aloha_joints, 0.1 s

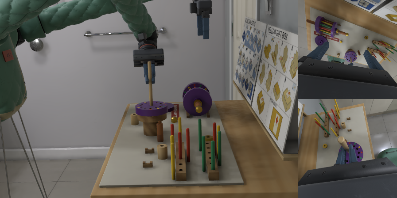R joints 122 24 -129 112 -82 101 -15, 690 -185 208, 0 -70 -72, -100 0 1, 10. L joints 105 10 -91 68 -78 97 -121, 895 -109 352, 0 0 -100, 0 -100 0, 110. Torso joints 618. Camera 646 -1591 509, 3 97 -26, 100 -4 -5
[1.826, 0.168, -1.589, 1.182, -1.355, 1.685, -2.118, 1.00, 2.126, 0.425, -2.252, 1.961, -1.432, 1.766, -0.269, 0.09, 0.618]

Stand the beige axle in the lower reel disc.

[1.826, 0.169, -1.589, 1.182, -1.355, 1.685, -2.118, 1.00, 2.109, 0.422, -2.257, 1.960, -1.444, 1.757, -0.259, 0.00, 0.618]
